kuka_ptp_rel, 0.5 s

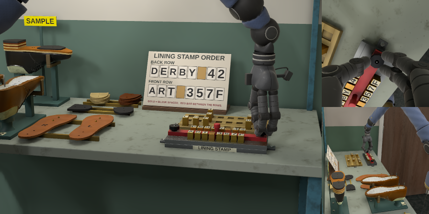R joints -19 140 -61 98 0 38 -84, 355 -952 862, 0 0 -100, -96 -27 0, 18, tips 0 -20 176, 15 21 178, -15 19 178. Torso joints 533. Base. Camera -1084 -784 1294, 96 7 -25, 7 -100 -1

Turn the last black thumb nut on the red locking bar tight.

PTP_REL {A1 9.70, A2 -4.71, A3 4.21, A4 -0.72, A5 -16.99, A6 -0.72, A7 51.41}
GRIP(3.1)
